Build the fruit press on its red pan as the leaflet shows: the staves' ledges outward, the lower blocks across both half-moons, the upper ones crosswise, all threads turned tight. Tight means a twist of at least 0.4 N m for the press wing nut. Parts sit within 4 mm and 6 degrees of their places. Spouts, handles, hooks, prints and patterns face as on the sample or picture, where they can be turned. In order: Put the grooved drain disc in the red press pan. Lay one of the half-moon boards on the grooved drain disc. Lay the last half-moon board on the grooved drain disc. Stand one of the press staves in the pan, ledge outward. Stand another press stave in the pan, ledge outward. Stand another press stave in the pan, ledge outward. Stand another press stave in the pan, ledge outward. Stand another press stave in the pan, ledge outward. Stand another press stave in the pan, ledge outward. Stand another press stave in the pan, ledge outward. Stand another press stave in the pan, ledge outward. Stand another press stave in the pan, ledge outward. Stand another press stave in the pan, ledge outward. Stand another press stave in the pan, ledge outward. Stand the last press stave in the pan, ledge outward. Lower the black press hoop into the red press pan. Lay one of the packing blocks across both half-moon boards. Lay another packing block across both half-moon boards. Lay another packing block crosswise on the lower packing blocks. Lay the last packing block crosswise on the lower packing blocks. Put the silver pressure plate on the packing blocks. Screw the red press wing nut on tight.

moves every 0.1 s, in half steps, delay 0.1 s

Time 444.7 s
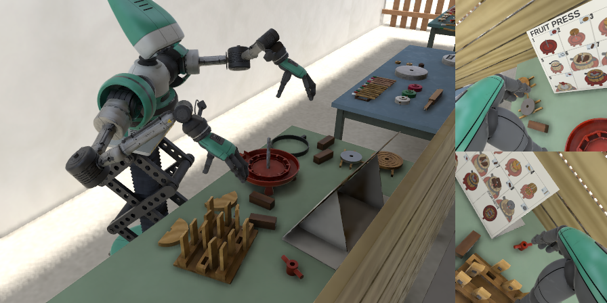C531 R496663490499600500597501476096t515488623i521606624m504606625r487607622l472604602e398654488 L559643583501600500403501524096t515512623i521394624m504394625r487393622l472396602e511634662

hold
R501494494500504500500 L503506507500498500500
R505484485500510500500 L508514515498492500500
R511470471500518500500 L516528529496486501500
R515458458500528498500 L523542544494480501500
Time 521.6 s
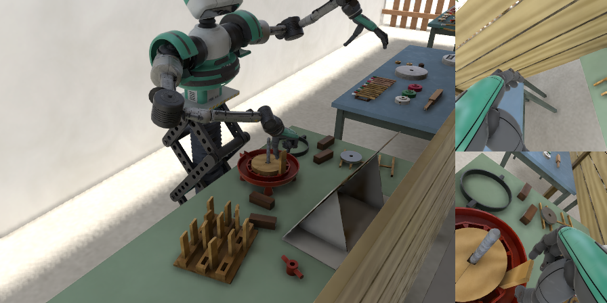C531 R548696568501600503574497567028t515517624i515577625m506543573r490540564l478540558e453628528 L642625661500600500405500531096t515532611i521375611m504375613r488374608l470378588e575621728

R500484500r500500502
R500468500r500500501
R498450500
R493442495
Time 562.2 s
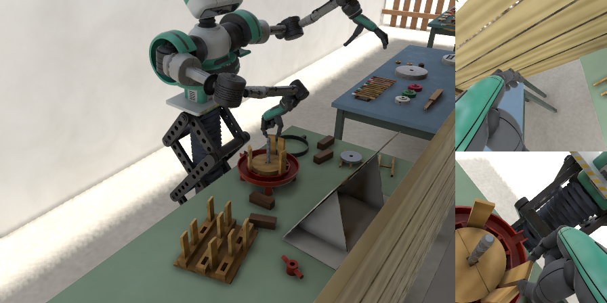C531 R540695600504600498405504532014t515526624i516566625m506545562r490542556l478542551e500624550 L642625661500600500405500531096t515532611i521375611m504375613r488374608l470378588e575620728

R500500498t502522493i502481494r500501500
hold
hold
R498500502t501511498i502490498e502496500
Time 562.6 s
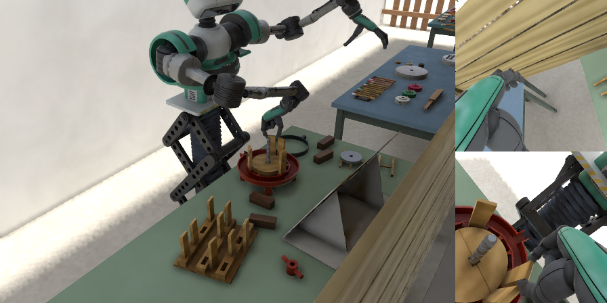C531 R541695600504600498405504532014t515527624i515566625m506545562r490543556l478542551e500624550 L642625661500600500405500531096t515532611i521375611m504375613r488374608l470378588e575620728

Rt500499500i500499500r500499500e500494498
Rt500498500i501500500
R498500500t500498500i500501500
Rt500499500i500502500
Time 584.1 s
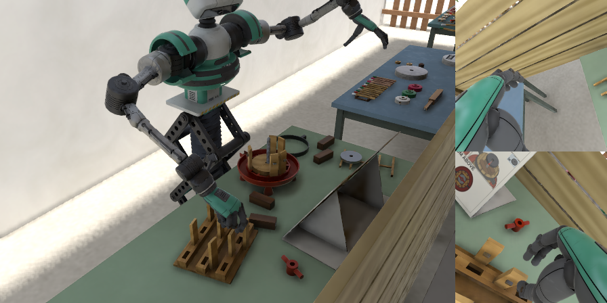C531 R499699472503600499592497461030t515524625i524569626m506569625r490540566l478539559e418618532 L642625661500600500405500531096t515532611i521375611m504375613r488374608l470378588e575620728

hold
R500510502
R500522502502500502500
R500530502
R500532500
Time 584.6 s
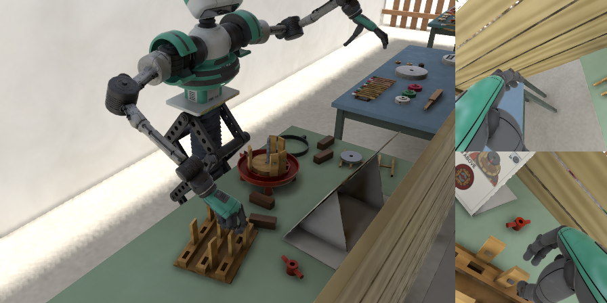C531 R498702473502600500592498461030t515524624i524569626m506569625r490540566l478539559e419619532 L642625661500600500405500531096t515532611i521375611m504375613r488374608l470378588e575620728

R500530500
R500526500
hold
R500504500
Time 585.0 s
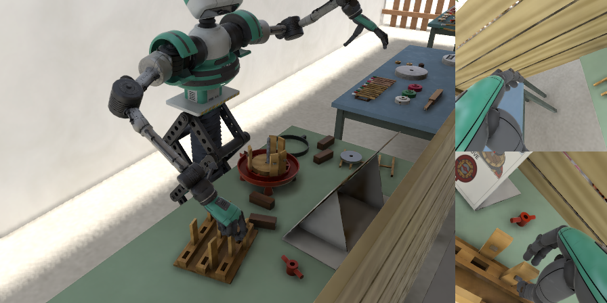C531 R498708473502600500592498461030t515524625i524569626m506569625r490540566l478539559e421620531 L642625661500600500405500531096t515532611i521375611m504375613r488374608l470378588e575620728

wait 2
Rt500506500i500493499m500495500
hold
Ri500494500m500495500
Rt500505500i500496500m500495500
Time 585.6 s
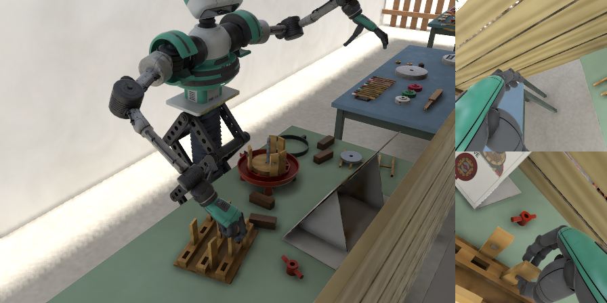C531 R498708473502600500592498461020t515529625i524563625m506565625r490540566l478539559e421620531 L642625661500600500405500531096t515532611i521375611m504375613r488374608l470378588e575620728

Rt500504500i500496500m500495500
Rt500505500i500495500m500495500
Rt500505500i500495500m500495500
Rt500505500i500495500m500495500
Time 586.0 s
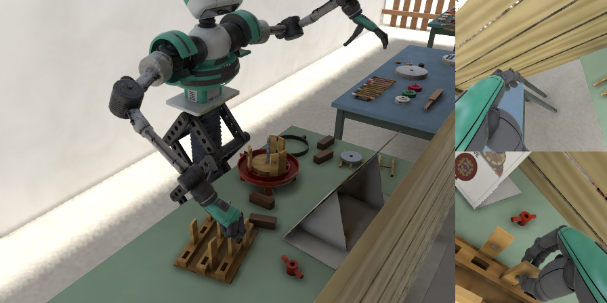C531 R498708473502600500592498461010t515534625i524558626m506559625r490540566l478539559e421620531 L642625661500600500405500531096t515532611i521375611m504375613r488374608l470378588e575620728

Rt500500499i500499500m500497500
Rt501510497i499495498m500496498r500500499
Rt502520492i498491496m500493495r500500497l501500498
Rt503527489i497488495m499490494
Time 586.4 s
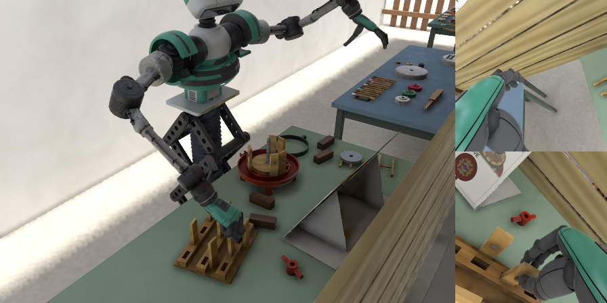C531 R498708473502600500592498461007t515534625i524556625m506557625r490540565l478539559e421620531 L642625661500600500405500531096t515532611i521375611m504375613r488374608l470378588e575620728

R500492500r500500497l501501497
R500476500i497488495m499489495r500500497
R500458500i498487495l500500498
R500444500r500500497l500500498
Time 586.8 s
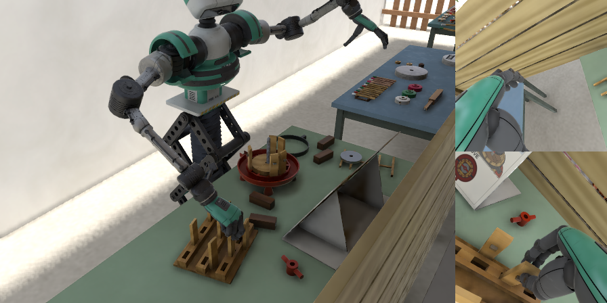C531 R498705473502600500592498461005t515536624i523556625m506557625r490540562l479540556e420619532 L642625661500600500405500531096t515532611i521375611m504375613r488374608l470378588e575620728

R500434502
R501430504500498500500r500501497l500501498
R505426517500492500500
R512420536500482500500r500501498l500501498
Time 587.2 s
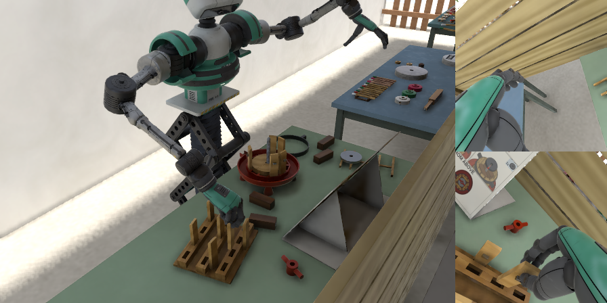C531 R499691473502600499592498462005t515536624i524556625m506557625r490541559l479541553e415616534 L642625661500600500405500531096t515532611i521375611m504375613r488374608l470378588e575620728

R517422557500470500500
R521430570498462500500r500501498l500501498
R524448577498454500500
R528476579498448500500
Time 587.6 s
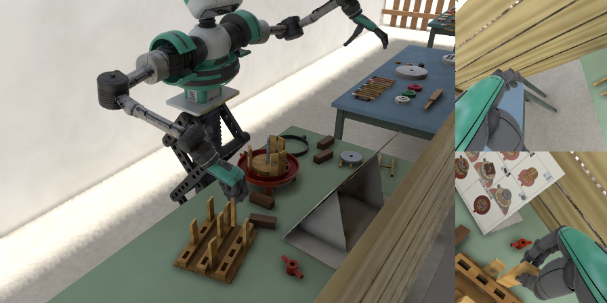C531 R502678483502600499598497479005t515536624i524556625m506557625r490542557l478542552e411614536 L642625661500600500405500531096t515532611i521375611m504375613r488374608l470378588e575620728

R529500586498444500500
R531516596498444500500
R532520602498444500500
R534522605498444500500
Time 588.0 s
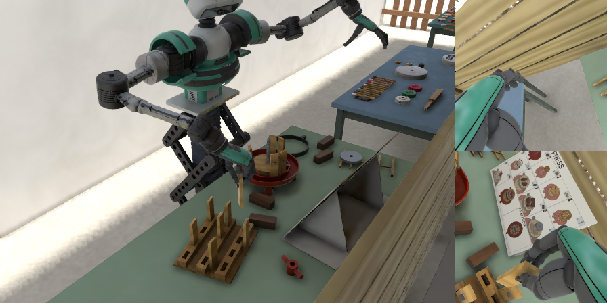C531 R508677504503600497598497522005t515536624i524556625m506557625r490542556l478542551e412614535 L642625661500600500405500531096t515532611i521375611m504375613r488374608l470378588e575620728

R536522605498446500500
R534524605498446500500e533500483
R534522605498446498500e539498482
R532522604498446498500
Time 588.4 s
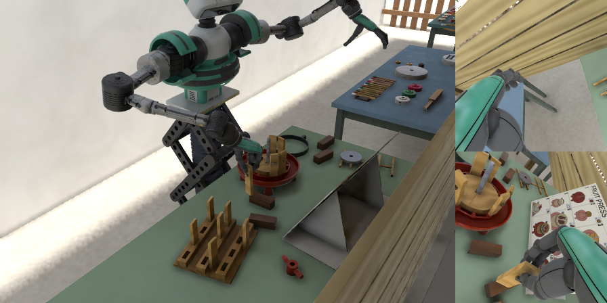C531 R515681523504600497584498554005t515536624i524556625m506557625r490542556l478542551e416615533 L642625661500600500405500531096t515532611i521375611m504375613r488374608l470378588e575620728

R532524604500446498500
R532522604500446498500
R531520596498450498500
R526518587498454498500
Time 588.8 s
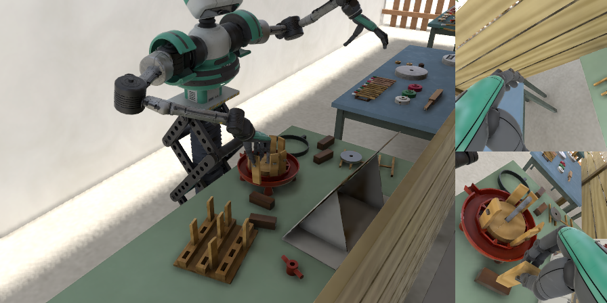C531 R522686547507600499554497584005t515536624i524556625m506557625r490542556l478542551e430617528 L642625661500600500405500531096t515532611i521375611m504375613r488374608l470378588e575620728

R519514568500464498500
R513510547500474498500e539502494
R508506528500486500500
hold
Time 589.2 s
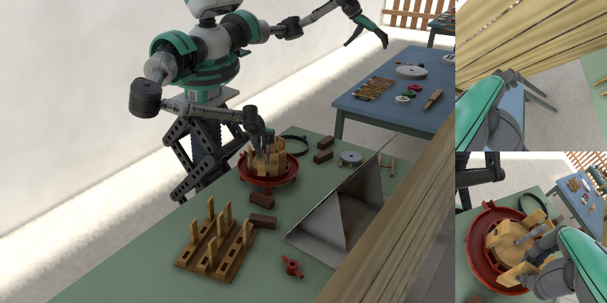C531 R526689560508600500532498595005t515536624i524556625m506557625r490542556l478542551e439618527 L642625661500600500405500532096t515532611i521375611m504375613r488374608l470378588e575620728

hold
hold
hold
R501502506
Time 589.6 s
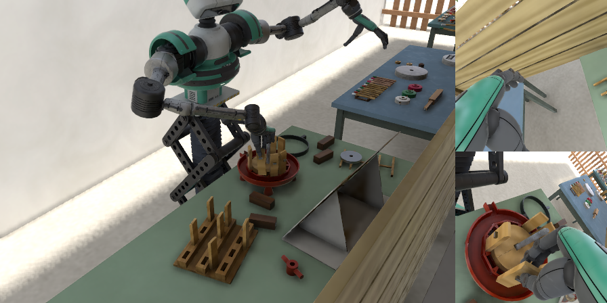C531 R526689560508600500531498595005t515536624i524556625m506557625r490542556l478542551e439618527 L642625661500600500405500531096t515532611i521375611m504375613r488374608l470378588e575620728

R504506513502502498500
R505510517502504498500
R505510517502506498500
R505510517
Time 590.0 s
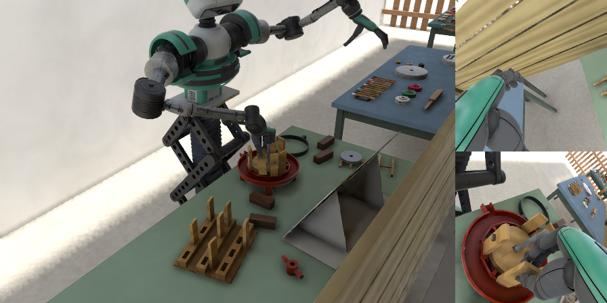C531 R527691563509600501534496594005t515536624i524556625m506557625r490542556l478542551e440619527 L642625661500600500405500531096t515532611i521375611m504375613r488374608l470378588e575620728

R506508515500504500500
R502510511
R499510504
R496508499
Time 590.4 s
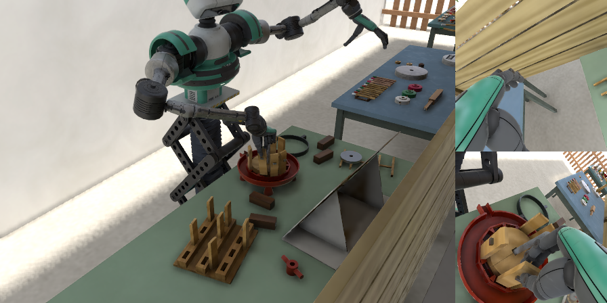C531 R528693566509600501535496593005t515536624i524556625m506557625r490542556l478542551e441620527 L642625661500600500405500531096t515532611i521375611m504375613r488374608l470378588e575620728

R496502499
R494500501
R493500503
R498504502
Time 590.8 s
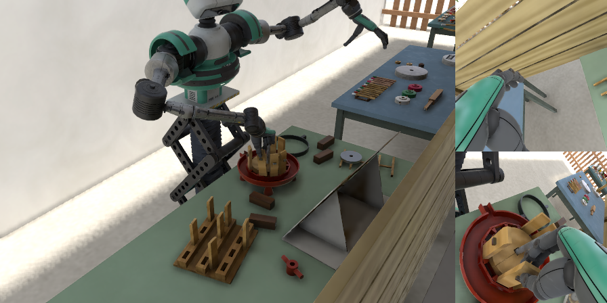C531 R527693566509600501535496593005t515536624i524556625m506557625r490542556l478542551e440620527 L642625661500600500405500531096t515532611i521375611m504375613r488374608l470378588e575620728

R502506498502500502500
R505506495501500504500
R508502491501500506500
R508502491503500507500
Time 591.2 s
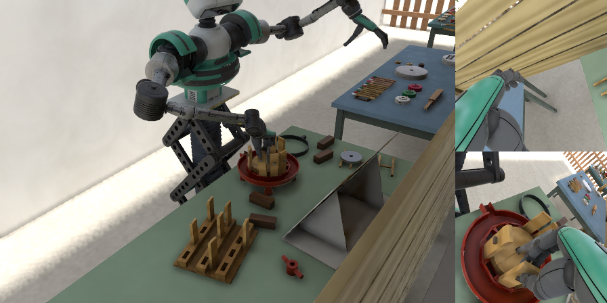C531 R528695565506600502535496593005t515536624i524556625m506557625r490542556l478542551e442621527 L642625661500600500405500531096t515532611i521375611m504375613r488374608l470378588e575620728

R510502491503500507500
R507508495503500507500
R506510499501500506500
R506510503501500506500
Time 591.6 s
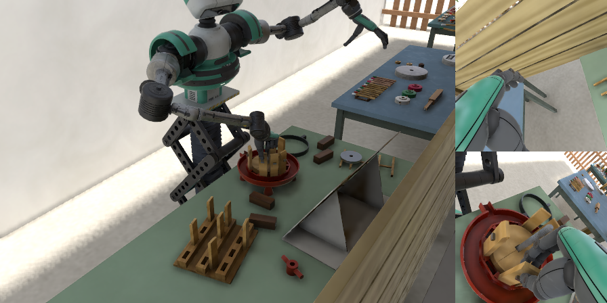C531 R529696564502600504536496593005t515536624i524556625m506557625r490542556l478542551e444621527 L642625661500600500405500531096t515532611i521375611m504375613r488374608l470378588e575620728

R505508505t504524490i497487494r499501500
R503506505502500502500
hold
R500500500
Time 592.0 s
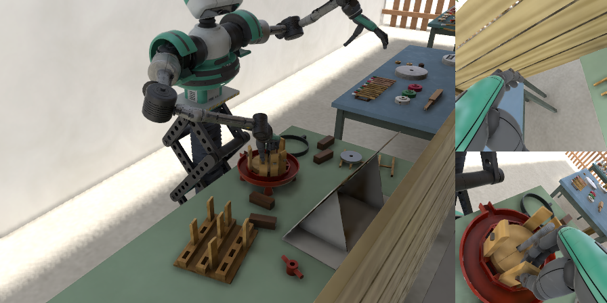C531 R530697565500600505536496593006t515536624i524556625m506557625r490543556l478542551e447622527 L642625661500600500405500531096t515532611i521375611m504375613r488374608l470378588e575620728

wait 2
Rt502513496i498493498m499494498
Rt499500500i500499500m500499500
Rt500499500i500501500m500501500
Rt500499500i500501500m500502500
Rt500499500i500502500m500502500
Rt500498500i500503500m500503500
Rt500491500i500510500m500508500r500500503l500498503
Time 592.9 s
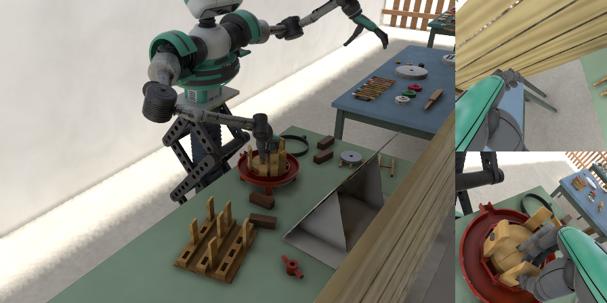C531 R530697565499600505536496593010t515533624i524558626m506559625r490543556l478542551e447622527 L642625661500600500405500531096t515532611i521375611m504375613r488374608l470378588e575620728

Ri500510500m500509500r500499504l500499503
Rm500507500r501497505l501498506
Rr500498505l501500503
Rr500500504l500500503
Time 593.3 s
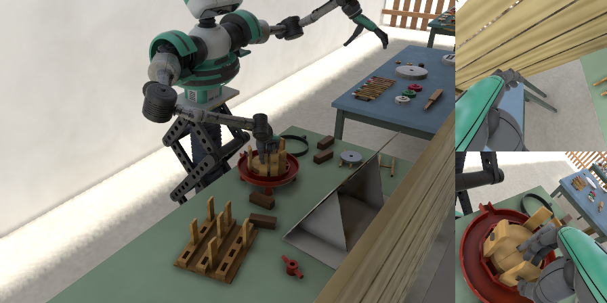C531 R530697565499600505536496593029t515525624i524569626m506569625r490540562l478540556e447622527 L642625661500600500405500531096t515532611i521375611m504375613r488374608l470378588e575620728

Rr500501503l500500502
R500492500r500500502
R500476500r500500502
R500458500l500500501e494478497
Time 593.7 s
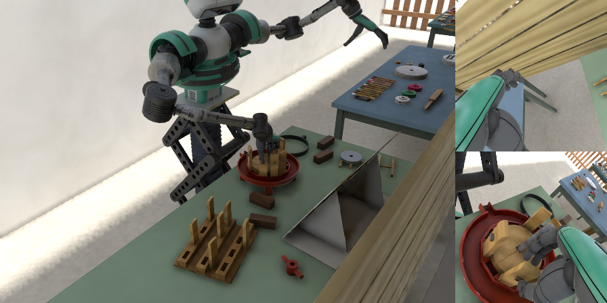C531 R530696565500600505536496593029t515524624i524569626m506569625r490541565l478540558e447622527 L642625661500600500405500531096t515532611i521375611m504375613r488374608l470378588e575620728

R498444500r500500501
R496446485500508500500
R490464462500522500500l501499501
R484484439500538500500
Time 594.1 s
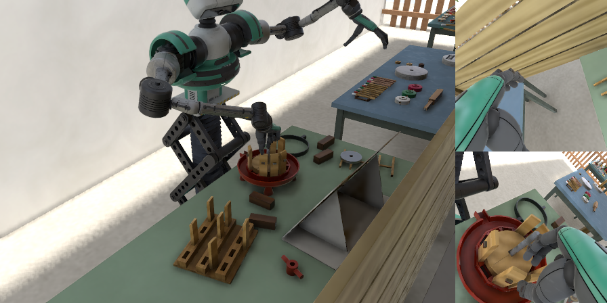C531 R529686561500600504542496591029t515524624i524569626m506569625r490541566l478540559e442617526 L643625661500600500405500531096t515532611i521375611m504375613r488374608l470378588e575620728

R480496426500550500500
R477504415500554500500
R475512405498556500500
R474518398498556500500
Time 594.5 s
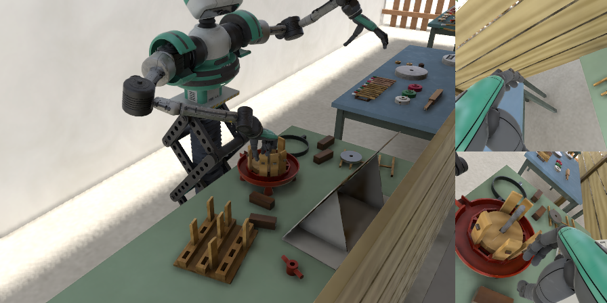C531 R525686544502600504572496569029t515524624i524569626m506569625r490541566l479539560e429617528 L642625661500600500405500532096t515532611i521375611m504375613r488374608l470378588e575620728

R475520395498556500500
R473520394500556500500e464494512
R473520394500558500500
R472520396498558500500
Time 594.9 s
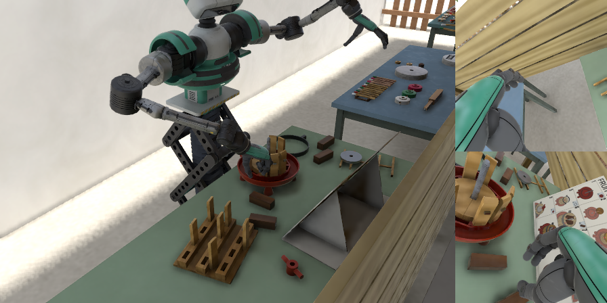C531 R519690522503600503594496534029t515524624i524569626m506569625r490541566l479539560e420616531 L642625661500600500405500531096t515532611i521375611m504375613r488374608l470378588e575620728

R472522398498556502500
R474520397498556502500
R474520397498556500500
R473520402498552500500
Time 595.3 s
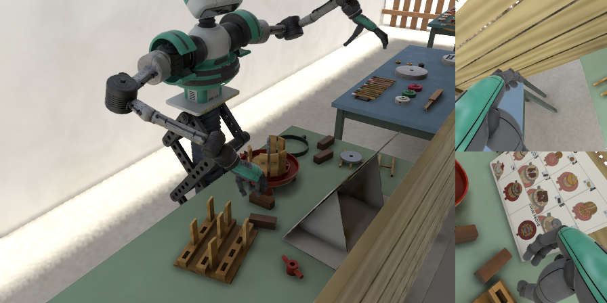C531 R514695500503600501600497494029t515524624i524569626m506569625r490541566l479539560e418617532 L642625661500600500405500531096t515532611i521375611m504375613r488374608l470378588e575620728

R476518413498548500500
R483514432498538500500
R489510454498526500500
R494506473500516502500
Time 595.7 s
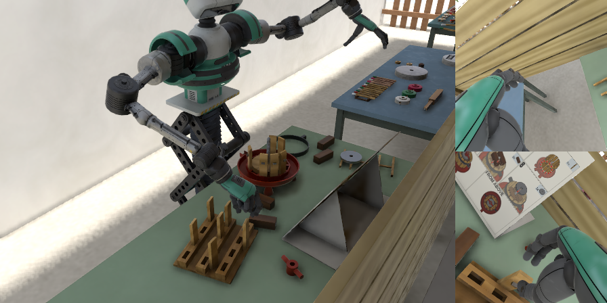C531 R510698486503600500594497467029t515524624i524569626m506569625r490541566l479539560e419617532 L642625661500600500405500531096t515532611i521375611m504375613r488374608l470378588e575620728

hold
hold
hold
hold
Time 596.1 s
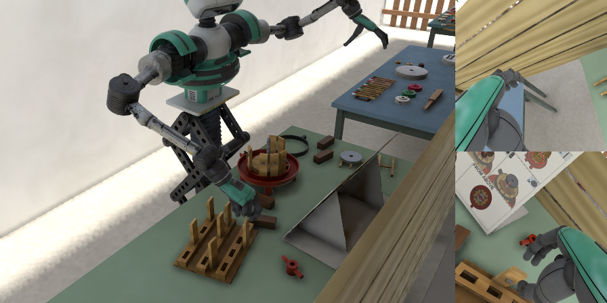C531 R509698484502600499593498464029t515524624i524569626m506569625r490541566l479539560e419618532 L642625661500600500405500531096t515532611i521375611m504375613r488374608l470378588e575620728

R500510500
R502522500500498498500
R502532500e517502493
R502534500
R500530498
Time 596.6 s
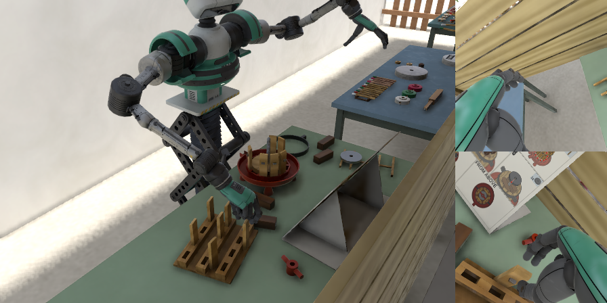C531 R510703484503600500594497465029t515524624i524569626m506569625r490541566l479539560e422618531 L642625661500600500405500532096t515532611i521375611m504375613r488374608l470378588e575620728

R498528502
hold
R500504500
hold
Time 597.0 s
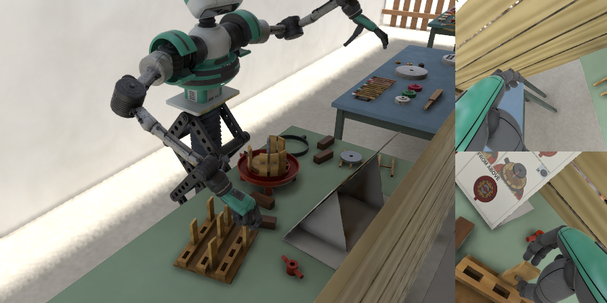C531 R510708484503600500594497465029t515524624i524569626m506569625r490541566l479539560e423619530 L642625661500600500405500531096t515532611i521375611m504375613r488374608l470378588e575620728

hold
Rt500503500i500497500m500497500
Rt500505500i500494500m500495500
Rt500505500m500495500
Rt500505500i500494500m500495500
Rt500504500i500494500m500495500
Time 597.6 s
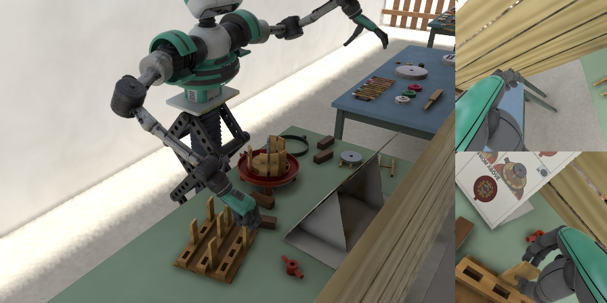C531 R510708484503600500594497465021t515529624i524564626m506565625r490541566l479539560e423619530 L642625661500600500405500531096t515532611i521375611m504375613r488374608l470378588e575620728

Rt500504500i500494500m500495500
Rt500504500i499494500m500495500
Rt500505500i499494500m500495500
Rt500500499i500498500m500495500
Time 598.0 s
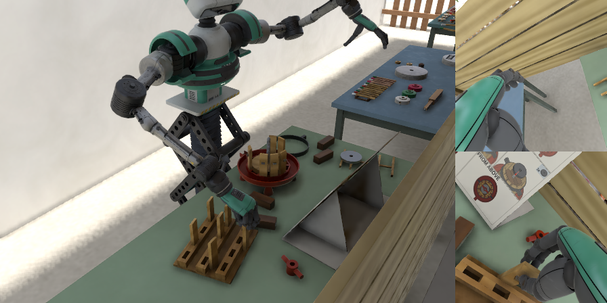C531 R510708484503600500594497465009t515533625i524557626m506558626r490541566l479539560e423619530 L642625661500600500405500531096t515532611i521375611m504375613r488374608l470378588e575620728

Ri500499499m500497500
Rt501511497i499493498m500496498r500500499l500500499
Rt502522493i498489496m499493496r500500497l500500497
R500498500t503529489i497486494m499490494l501500497
